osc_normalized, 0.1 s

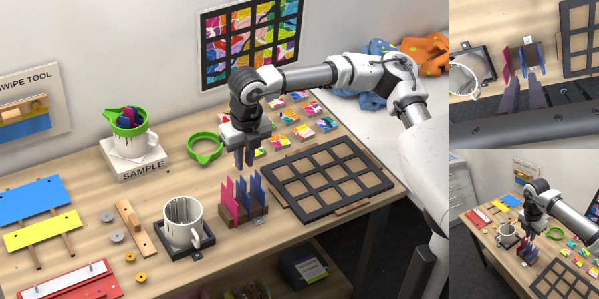R 595 317 994, 1 0 -100, 15 -99 0, 15. Camera -417 731 2061, 69 -25 -68, -34 -94 1

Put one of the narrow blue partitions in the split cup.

[0.001, 0.003, -0.055, 0.000, 0.000, 0.000, 0.73]
